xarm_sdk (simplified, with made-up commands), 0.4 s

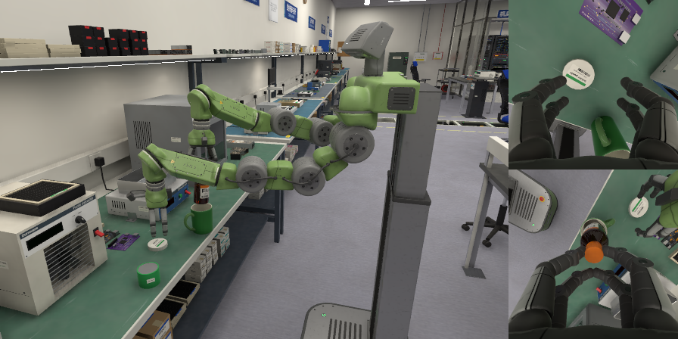R 593 180 1053, 4 5 -100, 83 55 6, 20, tips 18 -16 147, 18 19 146, -18 5 143, -18 -5 143. L 694 329 895, 12 -13 -98, 55 -81 18, 79, tips 18 48 147, 18 -47 146, -18 -48 146, -18 48 146. Camera 70 1233 1451, 28 -90 -33, -96 -29 -1
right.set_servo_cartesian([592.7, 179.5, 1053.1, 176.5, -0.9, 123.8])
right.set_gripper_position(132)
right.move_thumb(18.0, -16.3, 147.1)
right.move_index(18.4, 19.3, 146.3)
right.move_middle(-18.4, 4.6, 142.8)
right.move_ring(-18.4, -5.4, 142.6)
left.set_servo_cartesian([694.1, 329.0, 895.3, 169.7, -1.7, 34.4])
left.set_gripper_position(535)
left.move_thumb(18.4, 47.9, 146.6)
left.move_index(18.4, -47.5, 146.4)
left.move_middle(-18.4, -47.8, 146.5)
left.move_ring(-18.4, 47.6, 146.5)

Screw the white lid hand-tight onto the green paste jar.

right.set_servo_cartesian([592.9, 185.8, 1046.5, 176.0, -1.0, 125.1])
right.set_gripper_position(31)
right.move_thumb(18.1, 8.7, 135.1)
right.move_index(17.4, -15.8, 128.3)
right.move_middle(-18.4, -16.9, 129.3)
right.move_ring(-18.4, 17.4, 128.7)
left.set_servo_cartesian([686.6, 352.9, 872.7, 179.7, 0.3, 40.6])
left.set_gripper_position(538)
left.move_thumb(18.4, 48.1, 146.6)
left.move_index(18.4, -47.0, 146.4)
left.move_middle(-18.4, -47.3, 146.5)
left.move_ring(-18.4, 47.3, 146.4)
